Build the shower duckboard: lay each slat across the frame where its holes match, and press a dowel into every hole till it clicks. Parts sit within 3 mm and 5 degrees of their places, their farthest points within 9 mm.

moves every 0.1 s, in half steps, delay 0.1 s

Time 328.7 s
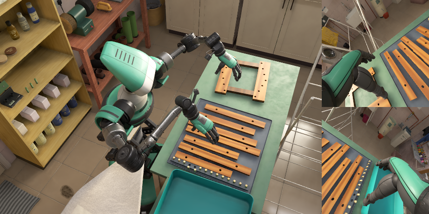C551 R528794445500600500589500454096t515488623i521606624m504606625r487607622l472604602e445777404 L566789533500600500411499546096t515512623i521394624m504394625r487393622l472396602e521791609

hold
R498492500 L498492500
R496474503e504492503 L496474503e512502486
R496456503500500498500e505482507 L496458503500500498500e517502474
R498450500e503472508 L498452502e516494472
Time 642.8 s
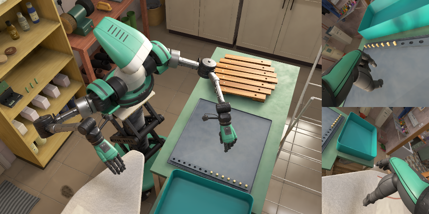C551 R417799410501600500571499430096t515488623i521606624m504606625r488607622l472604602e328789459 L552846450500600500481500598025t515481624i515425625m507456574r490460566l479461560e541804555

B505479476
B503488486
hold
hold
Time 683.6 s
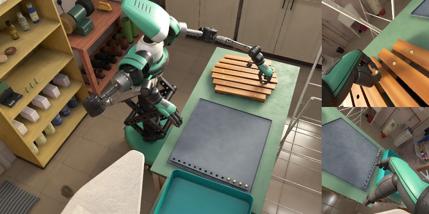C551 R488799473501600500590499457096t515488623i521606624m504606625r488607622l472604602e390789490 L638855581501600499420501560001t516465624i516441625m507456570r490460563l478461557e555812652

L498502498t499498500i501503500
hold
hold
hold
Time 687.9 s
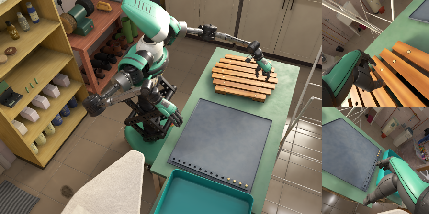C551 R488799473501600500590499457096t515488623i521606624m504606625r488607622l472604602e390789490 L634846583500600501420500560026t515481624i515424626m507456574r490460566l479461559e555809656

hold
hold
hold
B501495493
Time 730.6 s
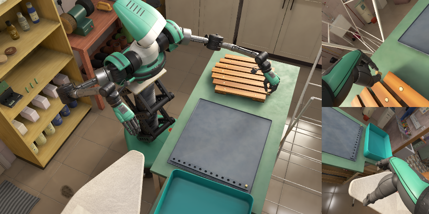C551 R444799469500600500574499433096t515488623i521606624m504606625r488607622l472604602e355789513 L640845564499600500427500568001t515465624i516442625m506456570r490459563l478461557e562809637

L498500496502500499500 B479526534
B483521528
B487516521
B492510514
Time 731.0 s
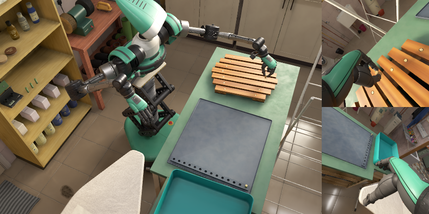C551 R456799482500600500580499440096t515488623i521606624m504606625r488607622l472604602e363789518 L642845593500600500421500561001t515465624i516442625m506456570r490459563l478461557e558809659

hold
hold
hold
hold
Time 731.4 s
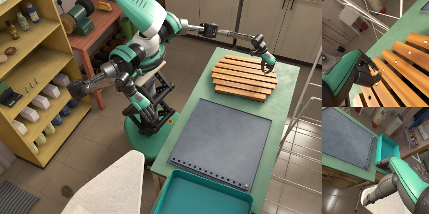C551 R457799482501600500580500440096t515488623i521606624m504606625r488607622l472604602e364789518 L643845595500600500421500561001t515465624i516442625m506456570r490459563l478461557e558809661

hold
hold
hold
hold
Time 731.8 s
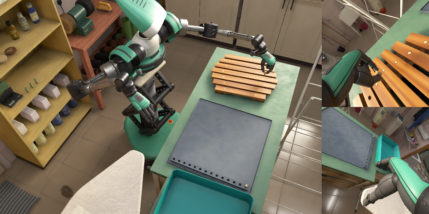C551 R457799483501600500580499440096t515488623i521606624m504606625r488607622l472604602e364789518 L643845596500600500420500561001t515465624i516442625m506456570r490459563l478461557e558809661

hold
L503498516500496500500
L507494538500490500500
L513492563498484501500t501497500r500500499
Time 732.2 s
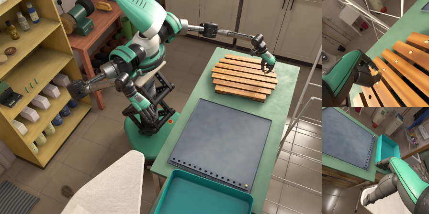C551 R457799482501600500580500440096t515488623i521606624m504606625r488607622l472604602e364789518 L643845599500600500419499558001t515465624i516442625m506456570r490459563l478461557e558809663

L516490579499480502500
L515492585499480502500
L514496579499482502500
L510510553498486501500
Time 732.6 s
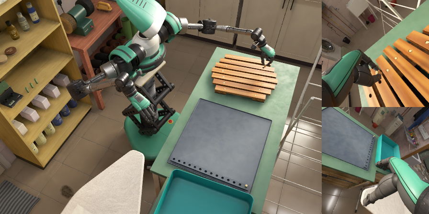C551 R457799482501600500580499440096t515488623i521606624m504606625r488607622l472604602e364789518 L646844615498600499411499546001t516465625i516442625m506456570r490459562l478461557e556808673

L506518527
L500516508
hold
L500500500
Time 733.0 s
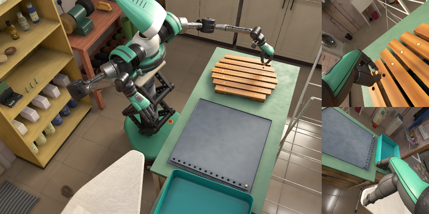C551 R457799482501600500580500440096t515488623i521606624m504606625r488607622l472604602e364789518 L647846619499600498410499543001t516465625i516442625m506456570r490459562l478461557e555809675

hold
L500500500502500501500
L500512500505500503500
L502526499507500502500
L499528498
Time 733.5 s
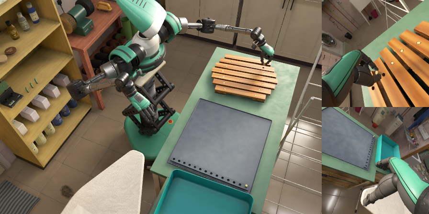C551 R457799482501600500580499440096t515488623i521606624m504606625r488607622l472604602e364789518 L647849619497600501410497543001t516465625i516442625m506456570r490459562l478461557e555809673

L499522498502500501500
L501516502
L501512502
L500508500
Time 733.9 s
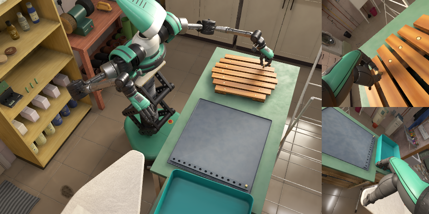C551 R457799482501600500580499440096t515488623i521606624m504606625r488607622l472604602e364789518 L647853619497600502410496543001t516465625i516442625m506456570r490459562l478461557e555810672

hold
hold
hold
L499504502
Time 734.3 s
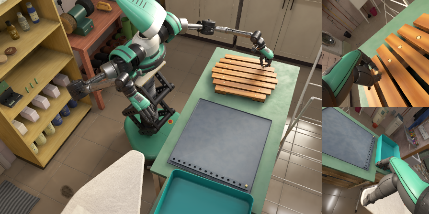C551 R457799482501600500580499440096t515488623i521606624m504606625r488607622l472604602e364789518 L647853619497600502410496543001t516465625i516442625m506456570r490459562l478461557e555810672

L499508504
L502506506
L504502505
L502502508
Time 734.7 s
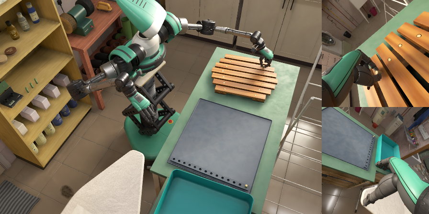C551 R457799482501600500580499440096t515488623i521606624m504606625r488607622l472604602e364789518 L647855620497600502410496543001t516465625i516442625m506456570r490459562l478461557e555811673

L502502508t498497499
hold
hold
L500502500
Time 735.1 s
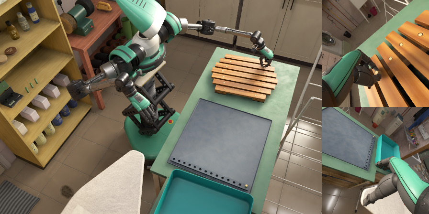C551 R457799482501600500580499440096t515488623i521606624m504606625r488607622l472604602e364789518 L647855621497600502410496543001t515465625i516442625m506456570r490459562l478461557e555811673

L499502496
hold
hold
hold
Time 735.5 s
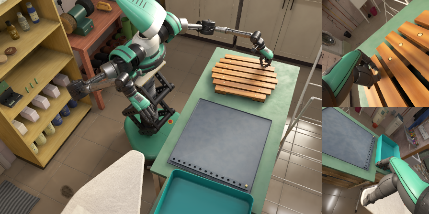C551 R457799482501600500580499440096t515488623i521606624m504606625r488607622l472604602e364789518 L647855620497600502410496543001t514465625i516442625m506456570r490459562l478461557e555811673

hold
Lt501498499i500502500
L500498500t500499500i500501500
Lt500501500i500499500
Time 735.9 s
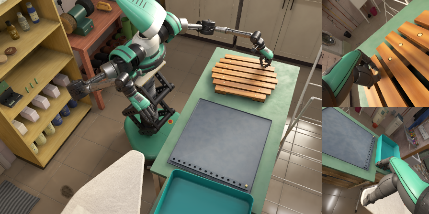C551 R457799482501600500580499440096t515488623i521606624m504606625r488607622l472604602e364789518 L647855620497600502410496543001t515466624i516442626m506456570r490459562l478461557e555811673

L500496500t500501500i500498500
L498482501t500502500i500498500
L492468502501500502500t500503500i500497500
L483466507502500508500t500506500i499494500m500500501r500500501
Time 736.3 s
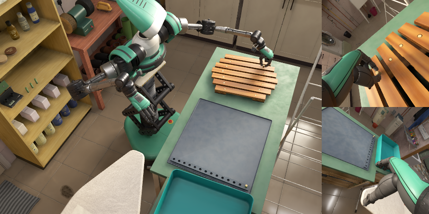C551 R457799482501600500580500440096t515488623i521606624m504606625r488607622l472604602e364789518 L647852620496600502410495543005t514468625i516440625m506456570r490459562l478461557e555810673

L478474511505500511500t500511500i499489500m500500502r500500502l500500502
L485486507505500509500t500512500i499488500m500500502
L494496502501500504500t501508500m500500502r500500502
Lm500500502l501500501
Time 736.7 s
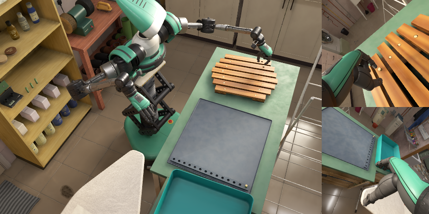C551 R457799482501600500580499440096t515488623i521606624m504606625r488607622l472604602e364789518 L644848622491599505410490543023t514480625i515427625m506456572r490459564l478461559e555808674

Lr500501501
L498500501r500501501
L490510503
L485520507
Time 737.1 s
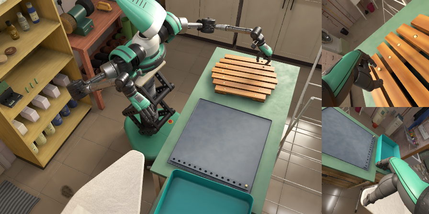C551 R457799482501600500580499440096t515488623i521606624m504606625r488607622l472604602e364789518 L643849622491599505410490543024t515481625i515426625m506456574r490460566l479461559e555809675

L489524505
L497524503
L499530502e497502505
L499540502
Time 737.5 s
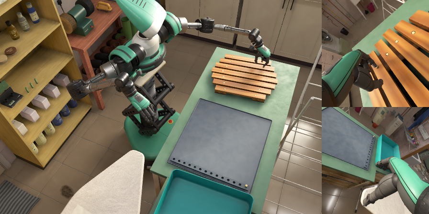C551 R456799482501600500580499440096t515488623i521606624m504606625r488607622l472604602e364789518 L642853622492600504410491543024t515481625i515426625m506456574r490460566l479461559e554809677

L499546504
L500552506i500498501
L498554513
L497552518i500496502
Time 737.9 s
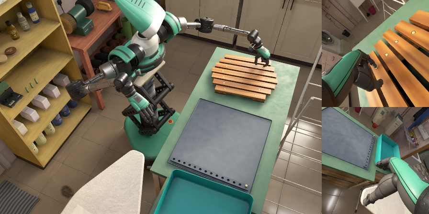C551 R455799482501600500580499440096t515488623i521606624m504606625r488607622l472604602e364789518 L642854622495600502410495543023t515481625i515428624m506456574r490460566l479461559e553810678

Li500495502
Li499495502
Li499494502
hold
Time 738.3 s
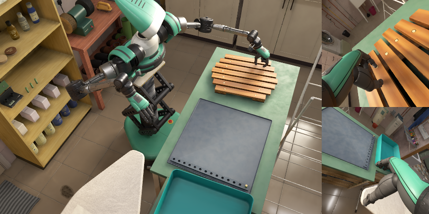C551 R456799482501600500580499440096t515488623i521606624m504606625r488607622l472604602e364789518 L642855623495600501410495543023t515481625i516428625m506456574r490460566l479461559e553810679

L497542511i498493502
L498528507
L499510504507500508500i498493502
L504482499503500503500
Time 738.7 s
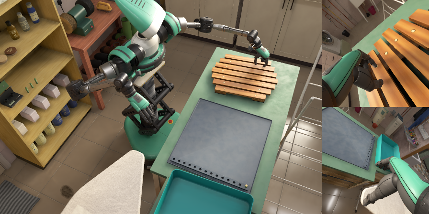C551 R456799482501600500580499440096t515488623i521606624m504606625r488607622l472604602e364789518 L641855623494600502410493544024t515481625i515426626m506456574r490460566l479461559e553810679

L509458495499498496500i498494500
L508448493495498491500i500500499
L503458497495500489500i501504499
L502476499i501504499
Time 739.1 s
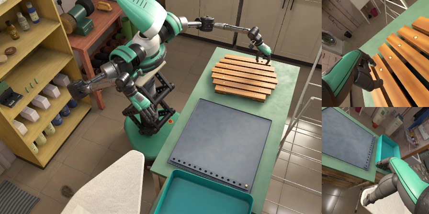C551 R457799482501600500580499440096t515488623i521606624m504606625r488607622l472604602e364789518 L643846622499600500410499543026t515481625i515423626m506456574r490460566l479461559e553808680

hold
hold
Li500501500
hold
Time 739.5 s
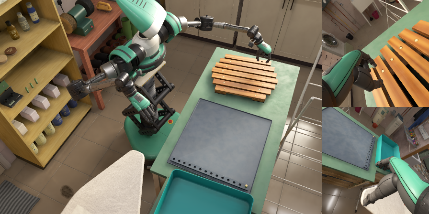C551 R457799482501600500580500440096t515488623i521606624m504606625r488607622l472604602e364789518 L643846622499600500410500543025t515481625i515425625m506456574r490460566l479461559e553808680

hold
B501498498
B505492491
B512484481
